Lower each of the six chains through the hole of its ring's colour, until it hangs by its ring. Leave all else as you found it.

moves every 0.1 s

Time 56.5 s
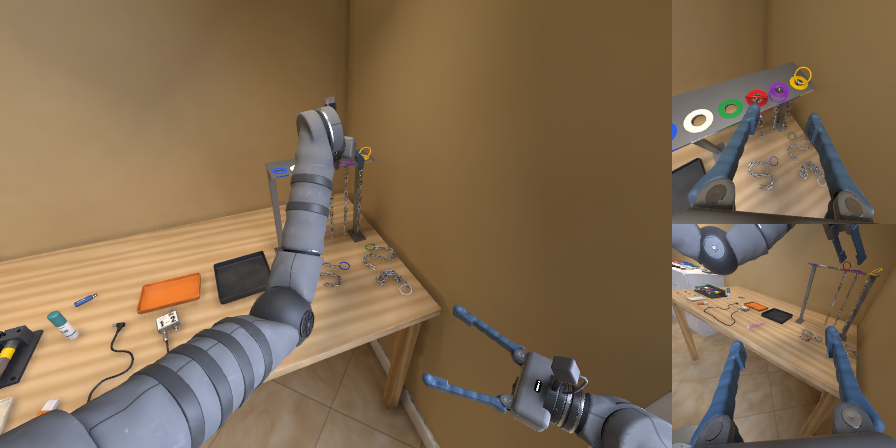C536 R547625323422512561555467577124e613633203 L505586431520557580597500476075e478602317

L493570486497484500500e491542476
L494577492497482500500e491537477
L494580494497481500500e491531479
L493580495497480500500e490525483
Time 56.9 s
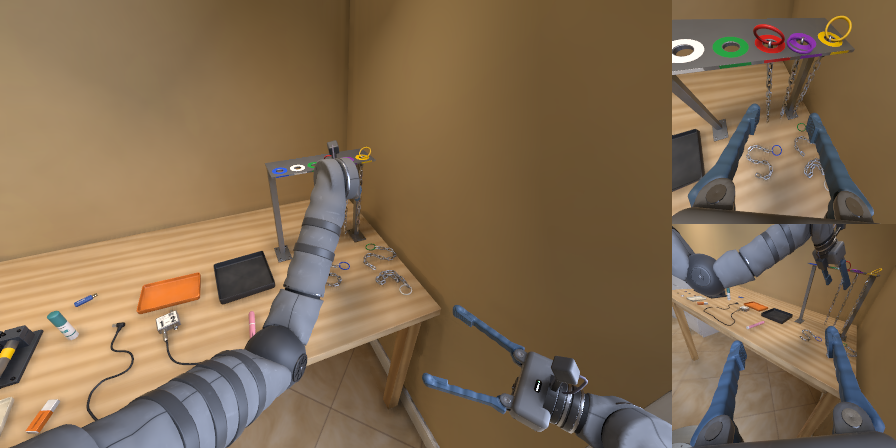C536 R547625323422512562555467577124e613633203 L503608427506559580600499493075e474616309

L493580495497481500500e496520484
L493579495498481500500e502514485
L494579495498481500500e508509487
L495578494498481500500e510502492
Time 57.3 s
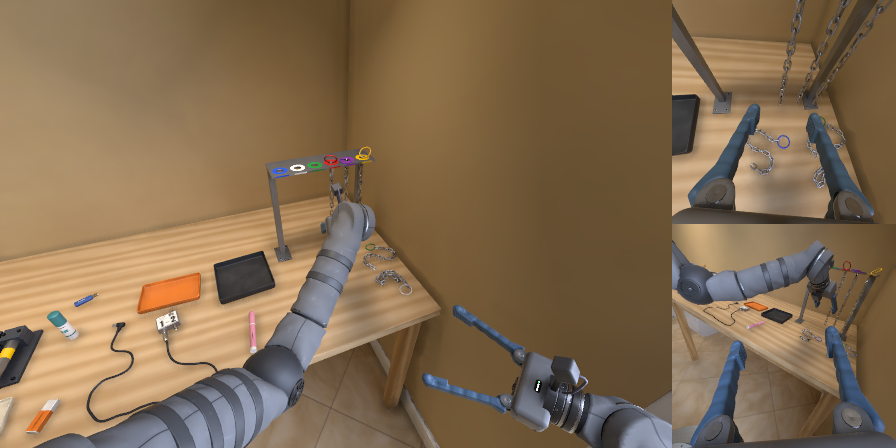C536 R547625323422513562555467577124e613633203 L501635426488562577599499516075e474621304

L495573495498483500500e509496499
L496564495498485500500
L496548496499489500500
L498532497499492500500
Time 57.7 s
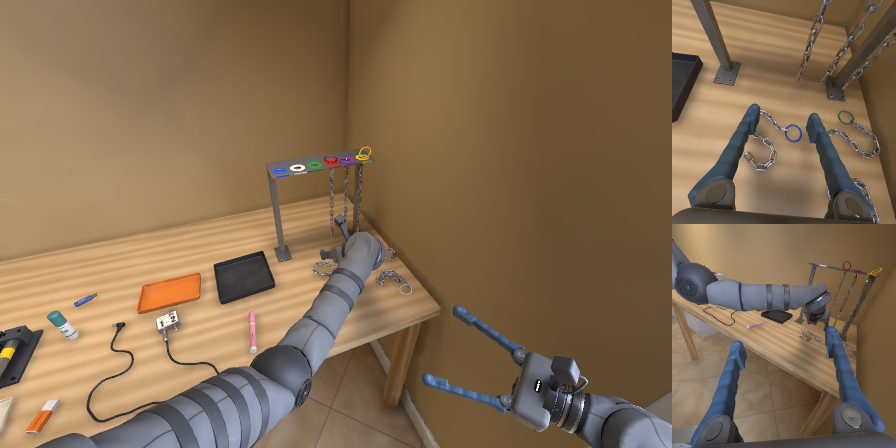C536 R547625323422513562555467577124e613633203 L499661424472564572593500537075e477619304

L499517498
hold
hold
hold
hold
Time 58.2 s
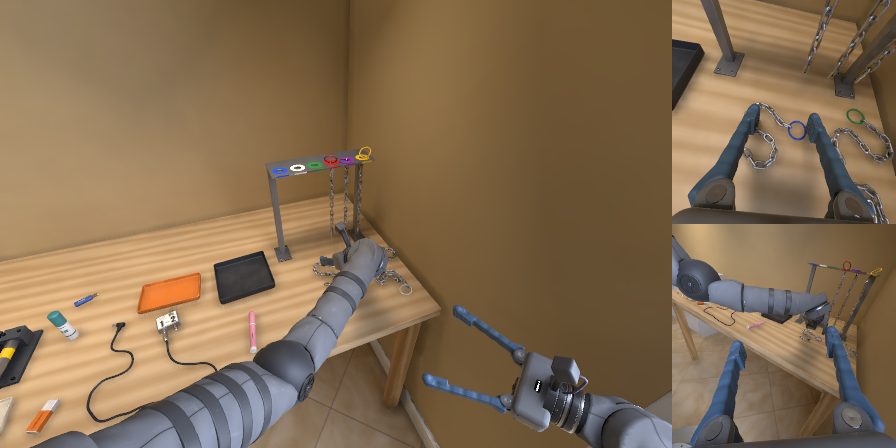C536 R547625323422513562555467577124e613633203 L499665424469564570592500540075e478618305

hold
Le496500503
Le491499506
Le485499509
Le483498511
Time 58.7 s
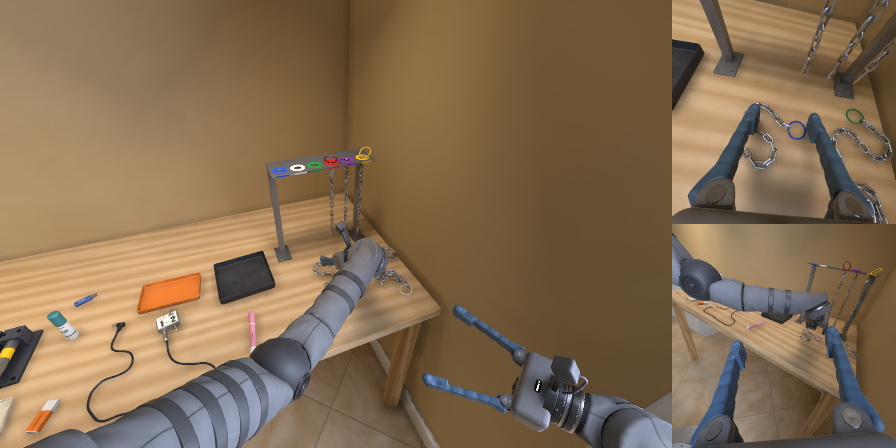C536 R547625323422513562555467577124e613633203 L499665424469564570592500540075e476618306

Le482497512
Le483495512
L499501501500500500460e485495511
L501502502500501500460e491496507
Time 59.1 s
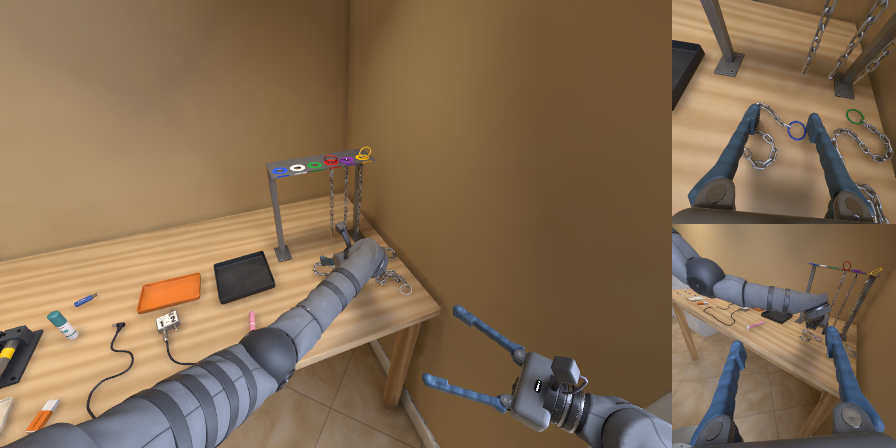C536 R547625323422513562555467577124e613633203 L499665424469564571592500540075e470616310

L503504502501502500460e496498503
L506505504502503500500
L507506505503504501500
L508507506503505501460
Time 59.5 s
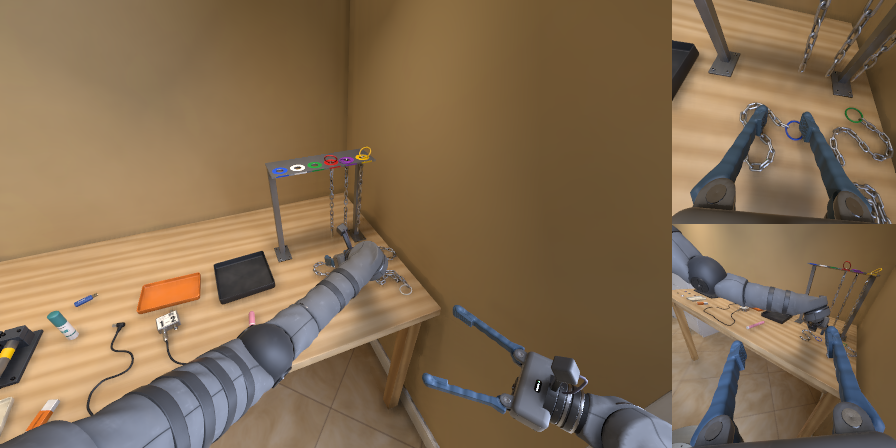C536 R547625323422513562555467577124e613633203 L500667424470563572593500538051e470616311

L509508506504506501463
L509508506504506501500
L509509505504505501500
L509508506503505501500
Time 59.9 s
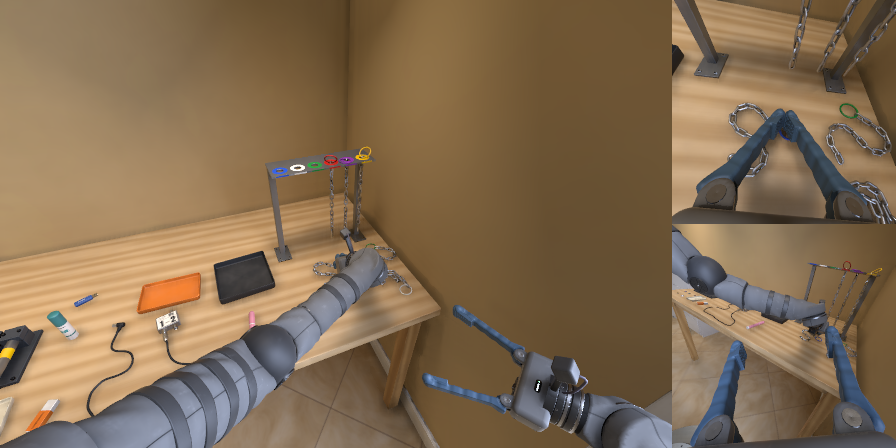C536 R547625323422513562555467577124e613633203 L503670427475559577595500531000e471616311

L508510505503505501500
L505514504
L503518502
L502516501501501500500
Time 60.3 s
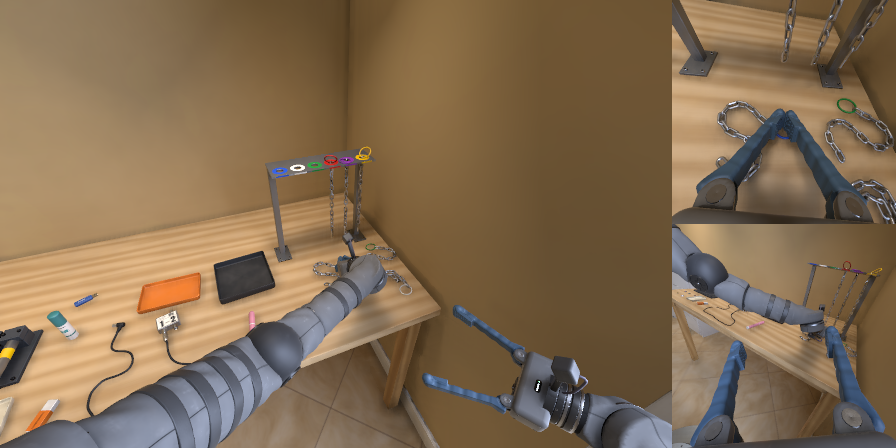C536 R547625323422513562555467577124e613633203 L505674428477556579596500527000e474613311

L502512499
L503512494
L505512488498500499500
L510512478496500498500
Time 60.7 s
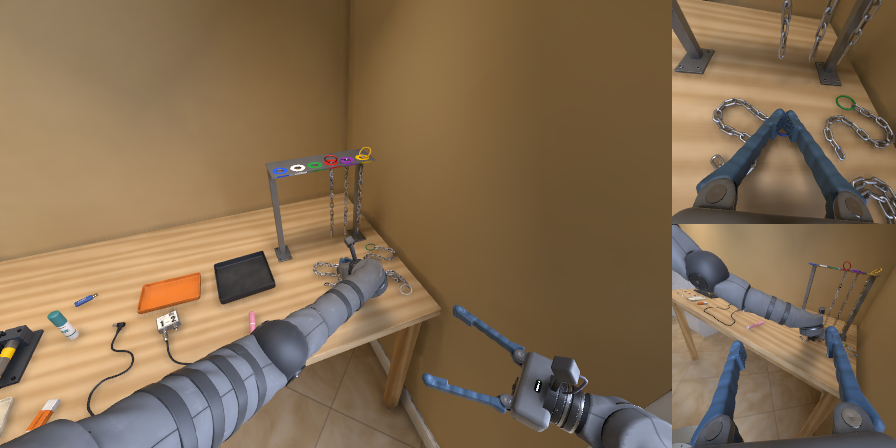C536 R547625323422513562555467577124e613633203 L507676427478556580596500527000e476613311

L512505473496500498500
L515505467496500499500
L517505466496500499500
L517506465495500499500e496518484
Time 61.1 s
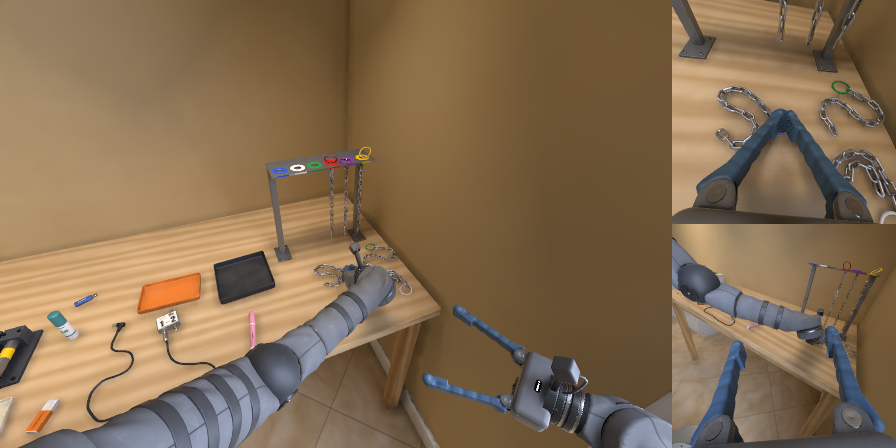C536 R547625323422512562555467577124e613633203 L510676420478557579596500527000e472621305

L518507465494500499500e497514486
L517507465495499499500
L517503468496500499500
L516503470496500499500
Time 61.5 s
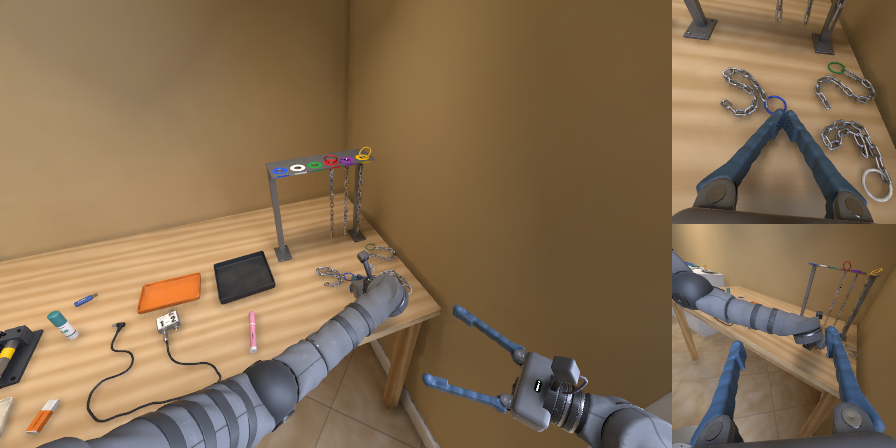C536 R547625323422512562555467577124e613633203 L517677408479562576596500527000e472626300

L513501476
L509496484
L505490491498499499540
L500480498499499499540
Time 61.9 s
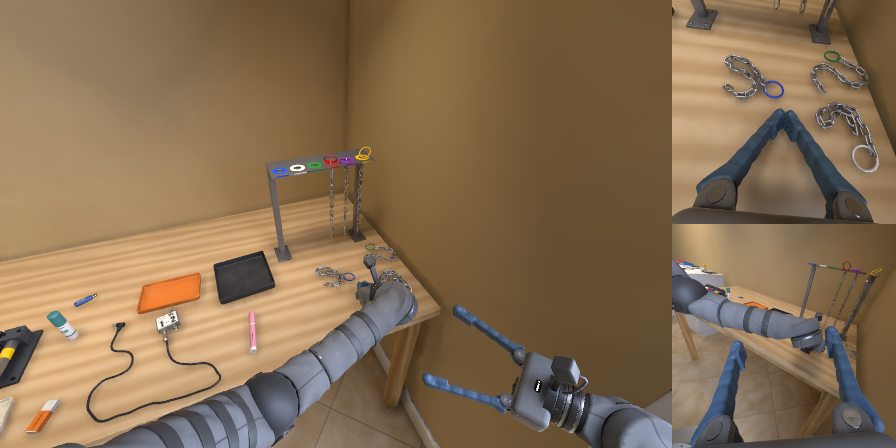C536 R547625323422512562555467577124e613633203 L520676402479564574596500527000e472629297

L495476502499498500540
L491476504500497500540
L489480505500496500540e496495509
L490485505500496500540
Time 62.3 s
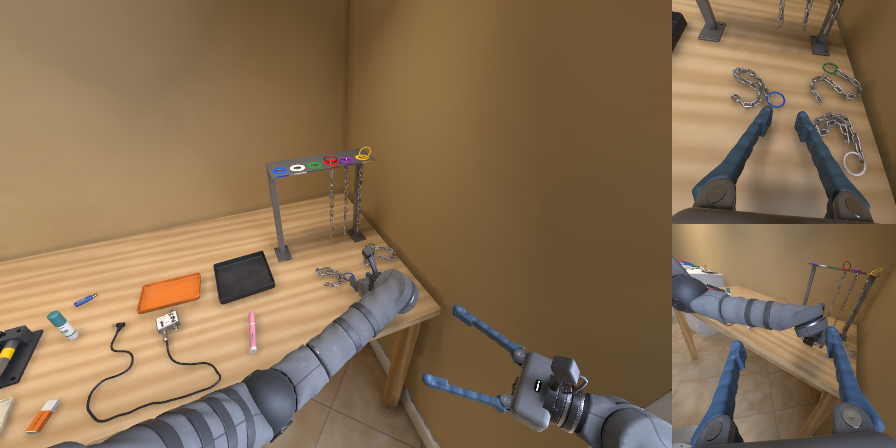C536 R547625323422512562555467577124e613633203 L518668402478564573596500530042e471628298

L493490504500497500533
L496495502
hold
hold
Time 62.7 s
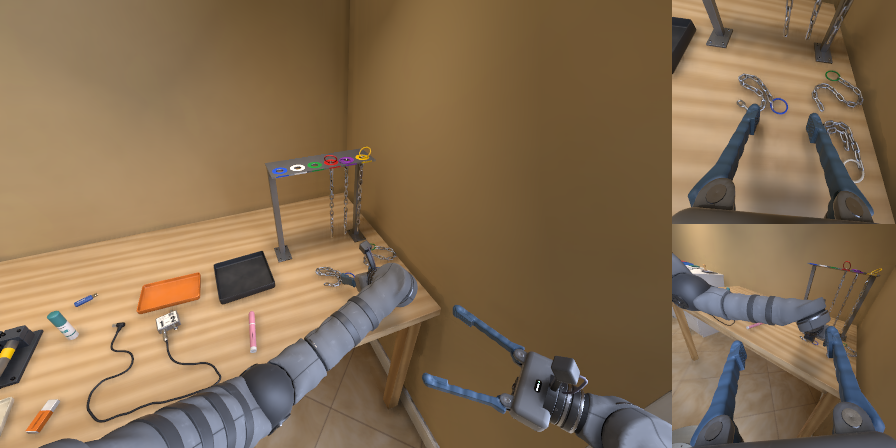C536 R547625323422513562555467577124e613633203 L516665403476564573595500532075e470627300

hold
L499501503499501500460
L499503507499502500460
L498505512498503500460
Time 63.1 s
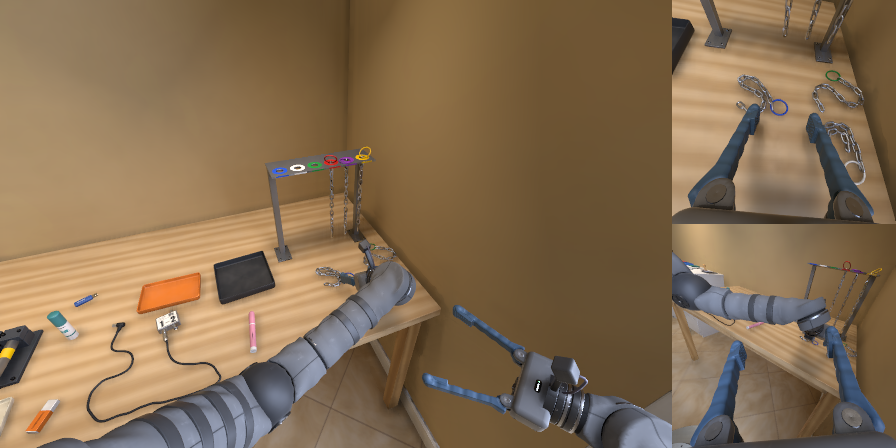C536 R547625323422513562555467577124e613633203 L515666405476565572595500531072e470627300

L498507516497505499500
L497508518497506499460
L496509519497506499481
L497510518497506499500
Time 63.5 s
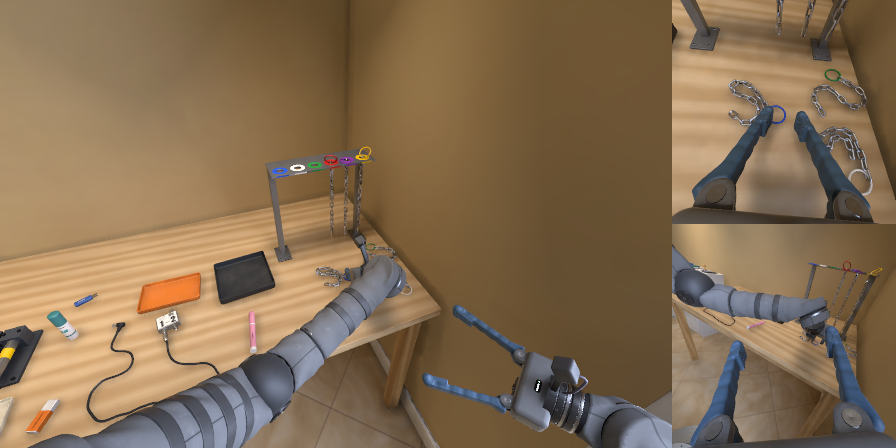C536 R547625323422513562555467577124e613633203 L515668410481567571597500526035e470624303

L498509518497505499500
L498510517497505499500
L498512514497504499500
L498515510498503499500
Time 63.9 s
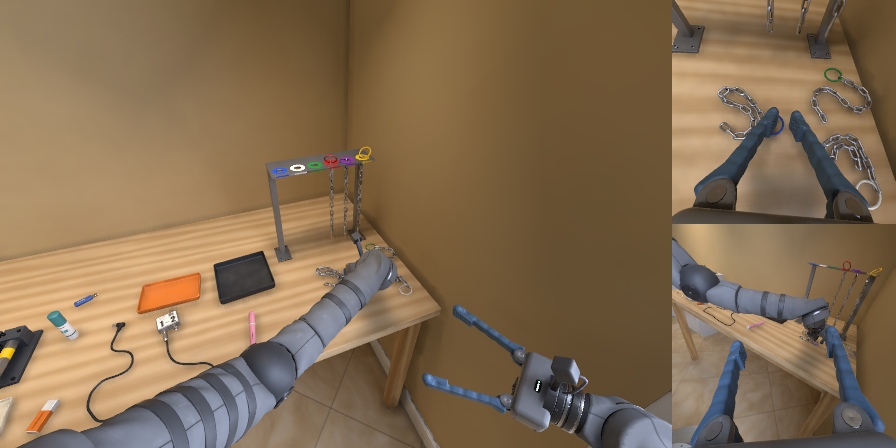C536 R547625323422513562555467577124e613633203 L514672416486570570598500520018e471621306

L499517504
L500515501
L501509499
L504505495
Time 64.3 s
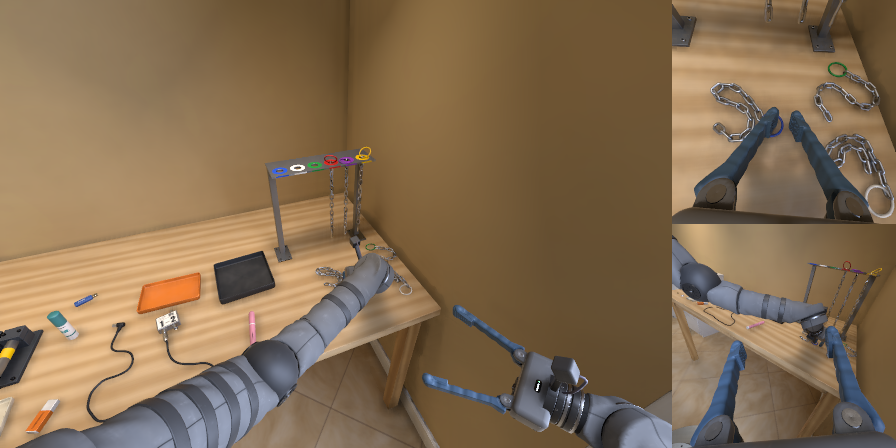C536 R547625323422513562555467577124e613633203 L514677417487571570598500519018e472620306

L507502489
L513502481e498510491
L516502476
L518502473
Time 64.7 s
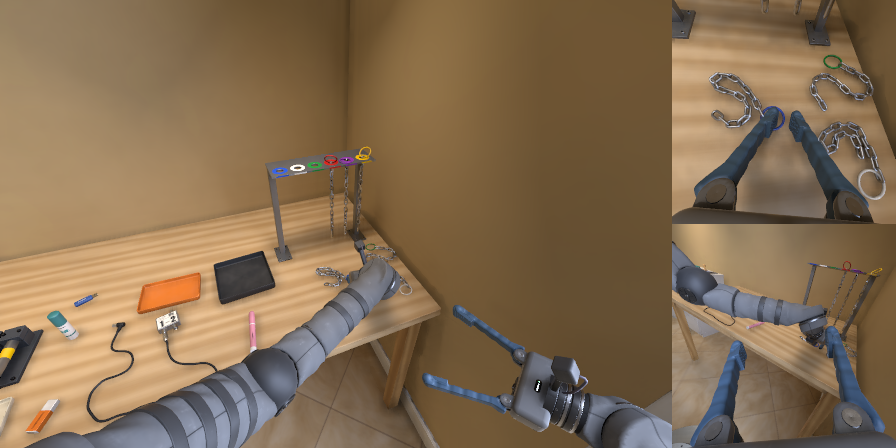C536 R547625323422513562555467577124e613633203 L517677413487570570598500519018e471623304

L518502473
L518503472
L517502474
L515503477
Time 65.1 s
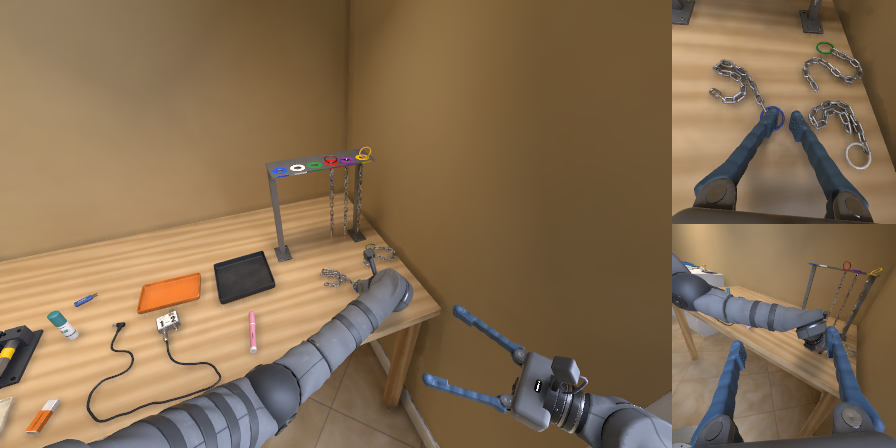C536 R547625323422513562555467577124e613633203 L523677403487570570598500519018e472626299

L512501482
L507496489
L502489494499500500540
L497482499501497500540e496499504
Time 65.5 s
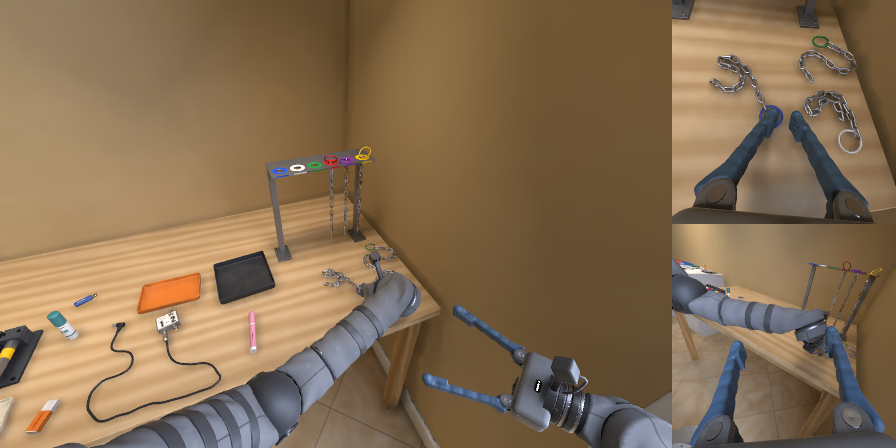C536 R547625323422512562555467577124e613633203 L525675399487571570598500519018e473628297

L491476502503494501540
L485478503504489501540
L482481503505487502528
L482486502505488501500
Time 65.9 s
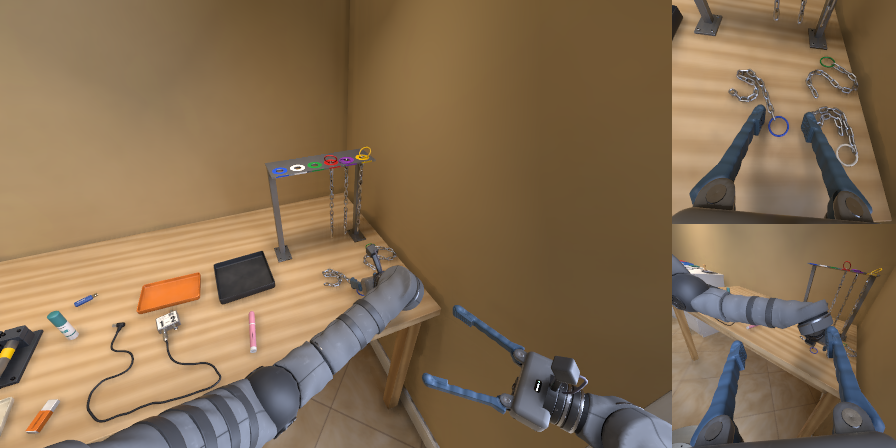C536 R547625323422513562555467577124e613633203 L520667400478567571595500530061e473627299

L486490502505490502500
L491494501
L496497501
hold
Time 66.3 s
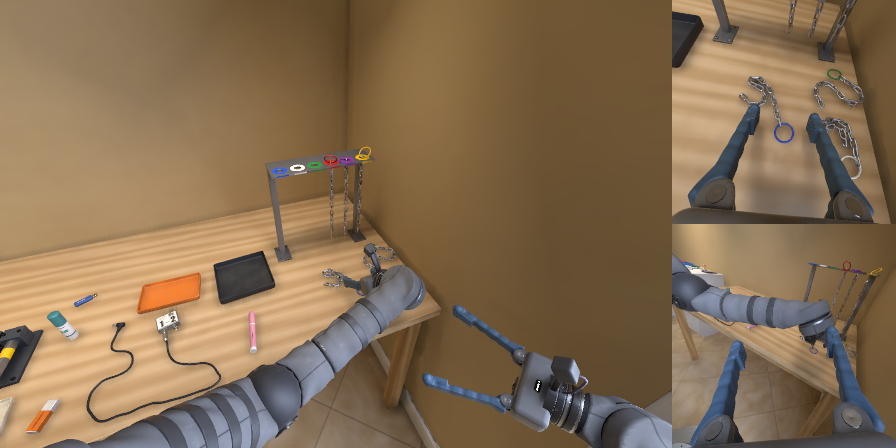C536 R547625323422513562555467577124e613633203 L517665401472564571593500536075e473626299

hold
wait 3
L497504504500500500461
L493509508
L488515514
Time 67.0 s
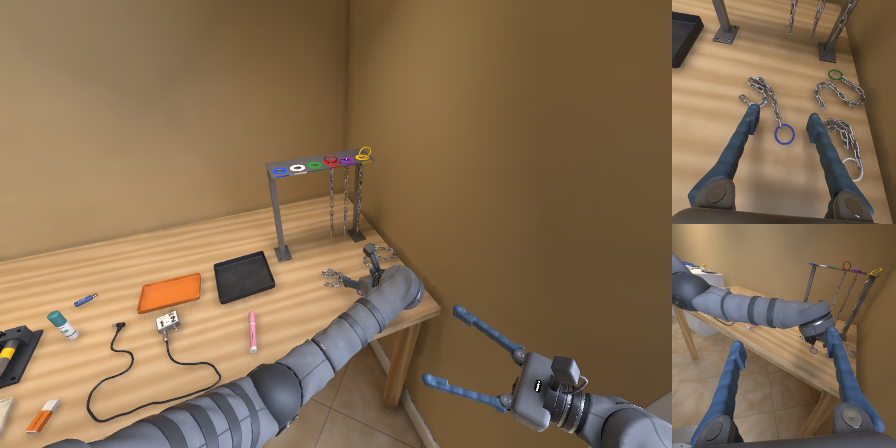C536 R547625323422513562555467577124e613633203 L517666402472564571593500537075e473626299

L485519517
L488522515
L492522510
L497519504
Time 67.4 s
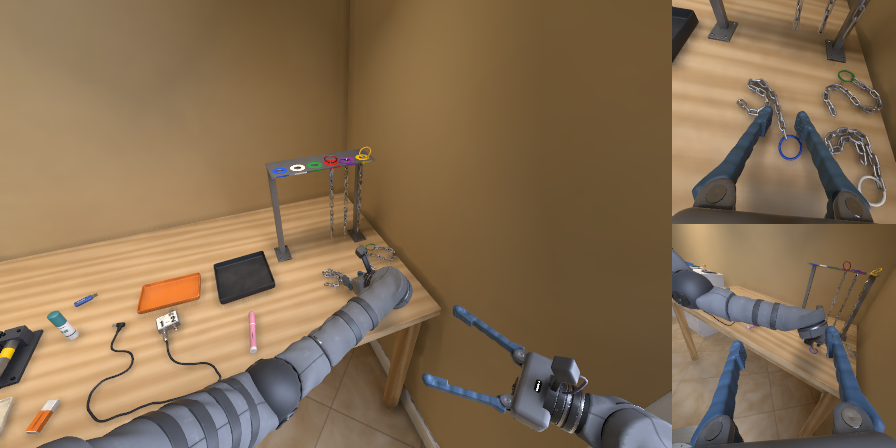C536 R547625323422513562555467577124e613633203 L512673407471564571593500537036e473625301

L499514501
L500509500
hold
hold
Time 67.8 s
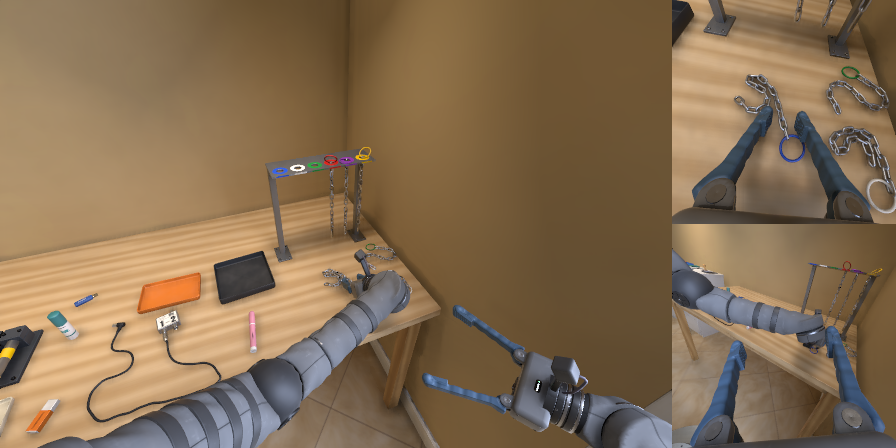C536 R547625323422513562555467577124e613633203 L512676408472564572593500537036e474625301

L500504499499500500490
L499504499499500500490
L500504499499500500490
L498504499499499500472
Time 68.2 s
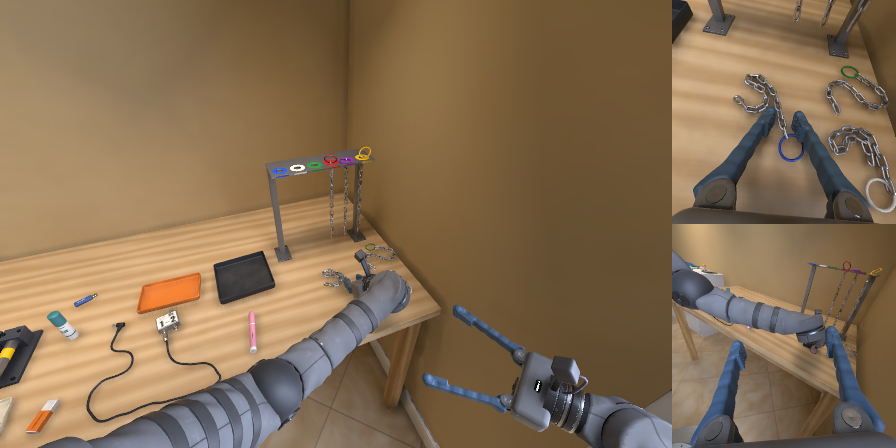C536 R547625323422512562555467577124e613633203 L513676407472564572593500536026e474625301

hold
hold
L498503499500500500500
hold
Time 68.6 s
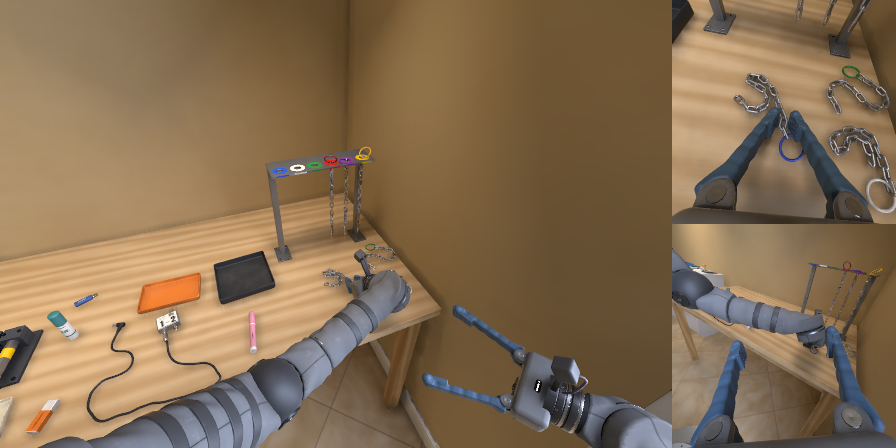C536 R547625323422513562555467577124e613633203 L512677407472564571593500537011e474625301

hold
hold
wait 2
L499497500
L498489500e494500504
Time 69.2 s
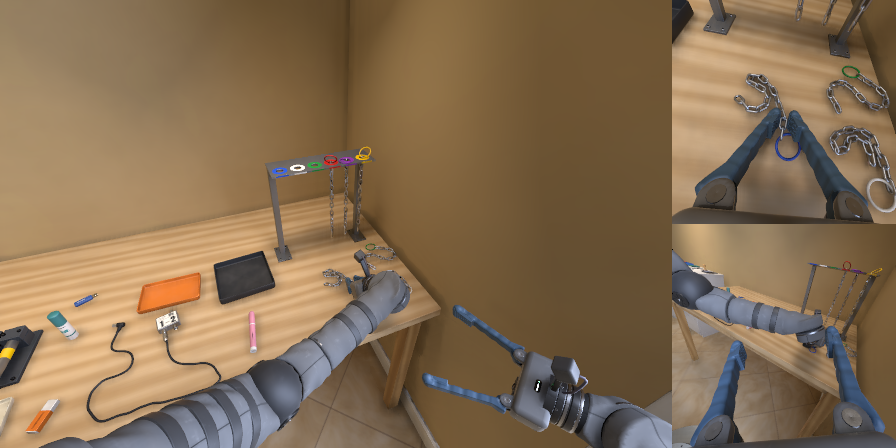C536 R547625323422513562555467577124e613633203 L512676407472564571593500537011e473625300

L494471500
L490453501
L484436500
L479426500e478497513
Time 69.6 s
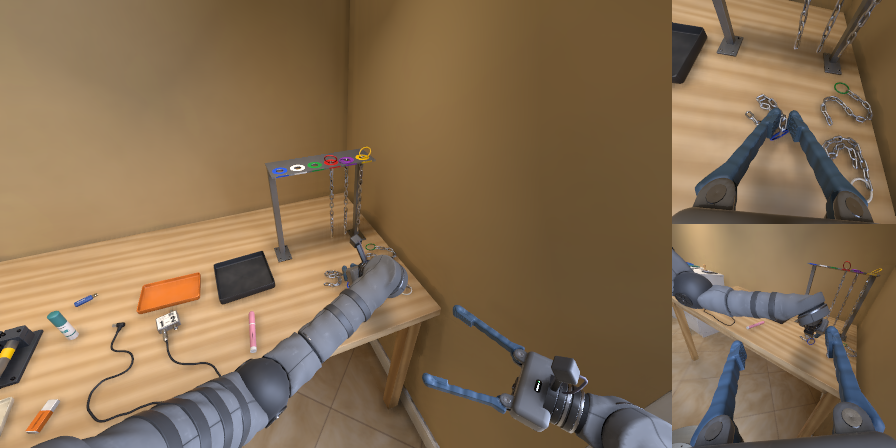C536 R547625323422512562555467577124e613633203 L508660407473564572593499536011e468626302

L477419500500500501500e478492518
L478418501501501501500e479486522
L483419501502503501500e483484522
L487420501503504501500e486481522
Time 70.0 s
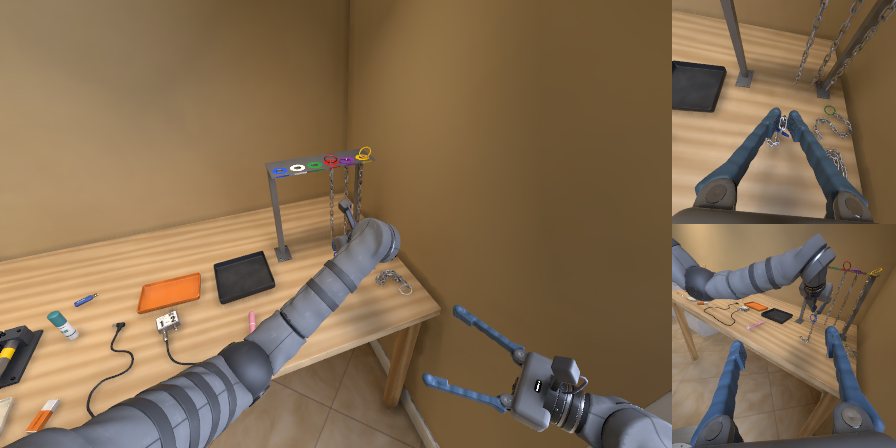C536 R547625323422512561555467577124e613633203 L502633407474563573594499534011e460623308

L493425501504506501500e489481520
L497430501505508501500e491481518
L500434501505509501500e492481517
L500434501505509501500e493479518
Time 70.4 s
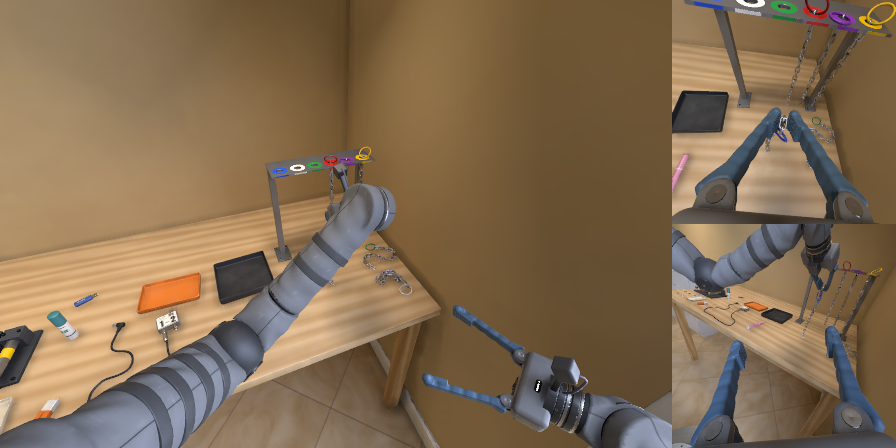C536 R547625323422512562555467577124e613633203 L500609407481559579597499525011e457617314

L500431501505509501500e494475519
L499426502506509501500e495470521
L496423504506509501500e494466523
L492421507506509501500e493463523
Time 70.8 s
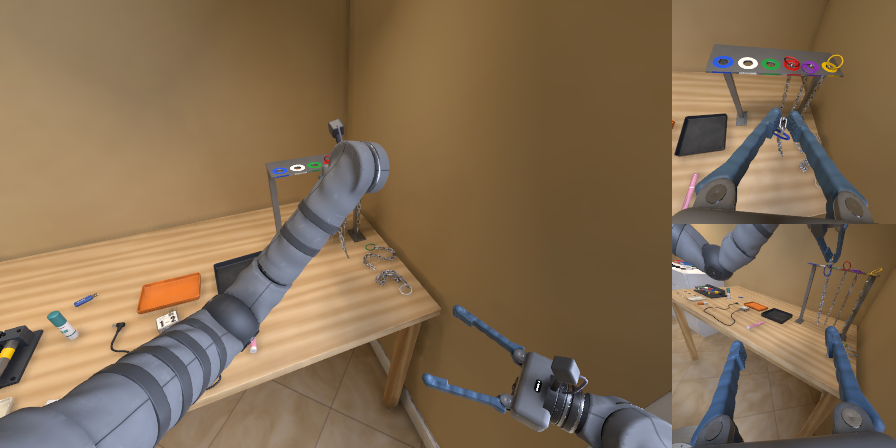C536 R547625323422512562555467577124e613633203 L500584408489553584599499514011e455608321

L486420510506509501500e491460522
L481420512506509500500e489459521
L476420515506509500500e488458519
L471420519506509500500e488456517
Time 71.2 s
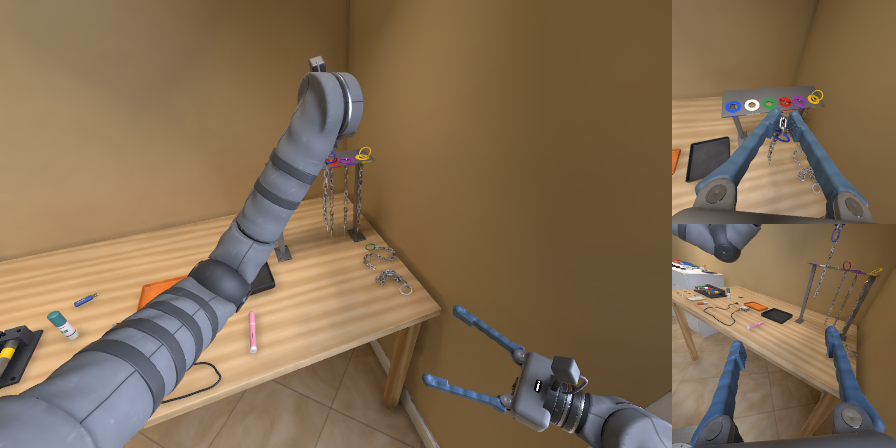C536 R547625323422512562555467577124e613633203 L494561412496548587600499505011e451594328

L466420522506509501500e487455516
L461420525506509501500
L458420526505508500500e495451511
L456422527504506500500e503448508
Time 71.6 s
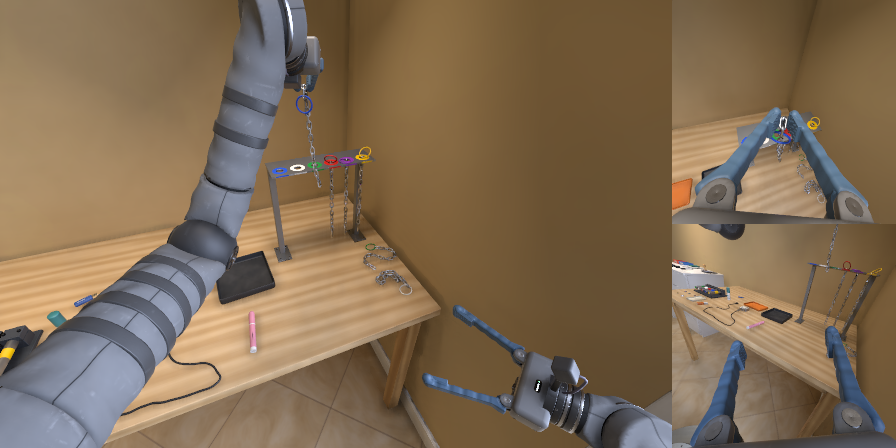C536 R547625323422513562555467577124e613633203 L480530421506543590600499494011e447577334

L458432526503504500500e511451505
L461446524e509457502
L466468521502501500500e508473500
L471487518e506488500
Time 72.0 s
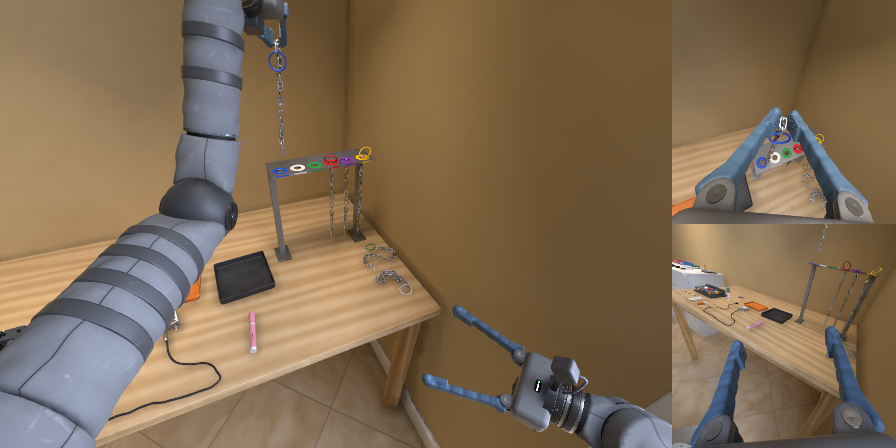C536 R547625323422513562555467577124e613633203 L467513429509541591600499490011e450561335

L476504515e503503500
L481513513
L486514509
L490511506
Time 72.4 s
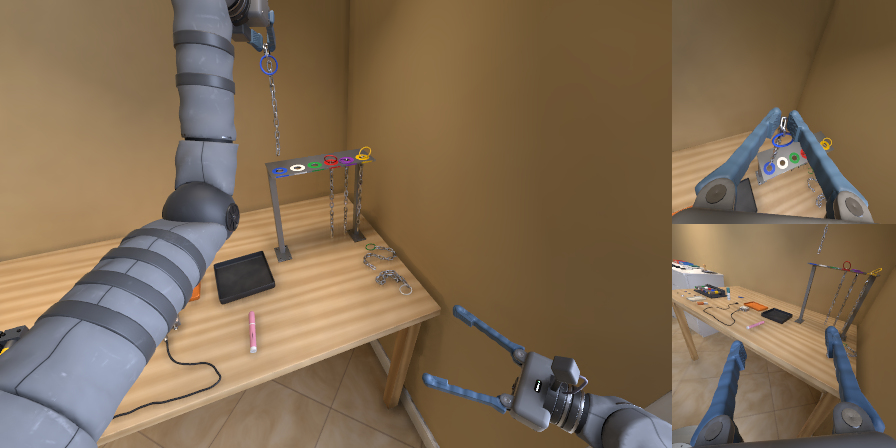C536 R547625323422513562555467577124e613633203 L461516433509541591600499490011e450562335

hold
hold
hold
L500500500
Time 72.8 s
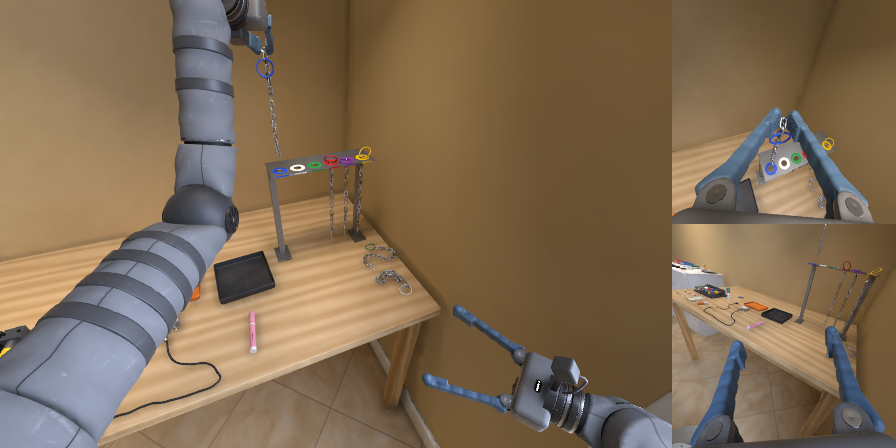C536 R547625323422513562555467577124e613633203 L460517434509541591600500491011e450564335

hold
hold
hold
hold
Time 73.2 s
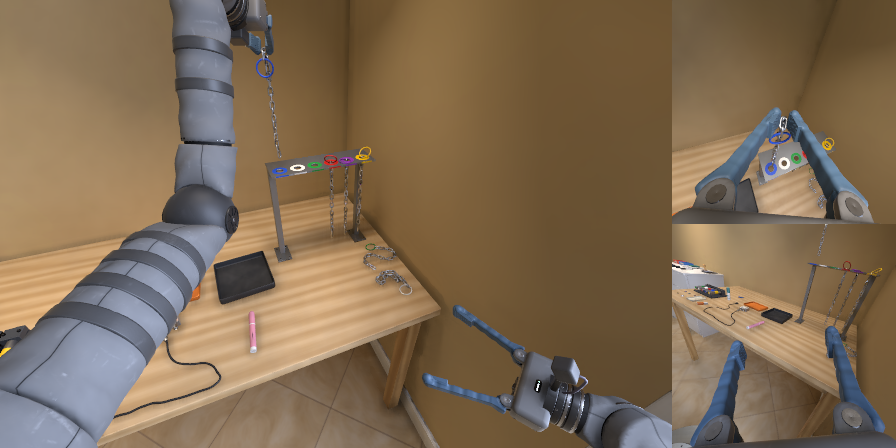C536 R547625323422513562555467577124e613633203 L460517434509541591600500491011e450564335

hold
hold
hold
hold
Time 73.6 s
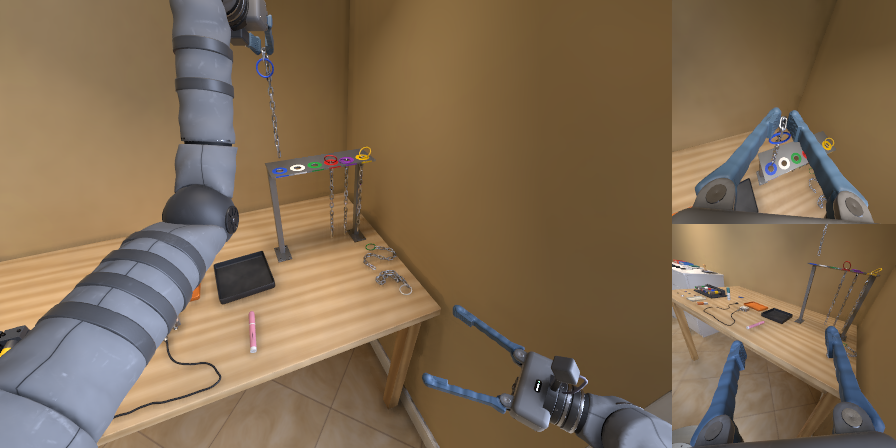C536 R547625323422513562555467577124e613633203 L460517434509541591600500491011e450564335

hold
hold
hold
hold
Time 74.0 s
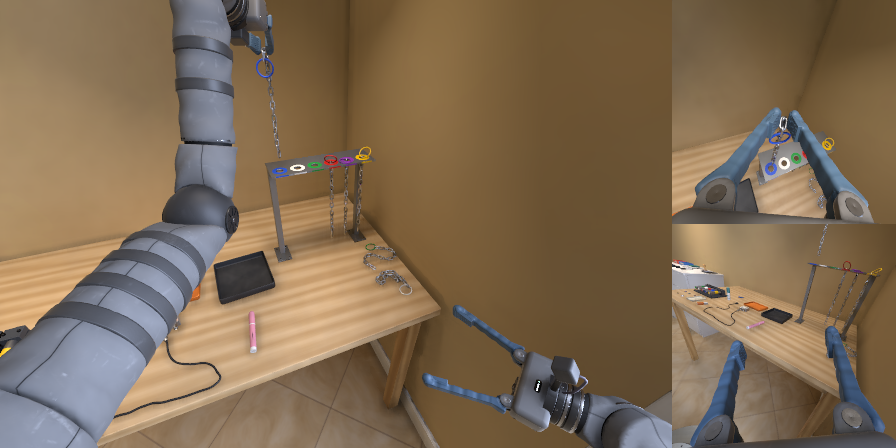C536 R547625323422513562555467577124e613633203 L460517434509541591600500491011e450564335

L500501500
L500503499
L500508499
L500512498
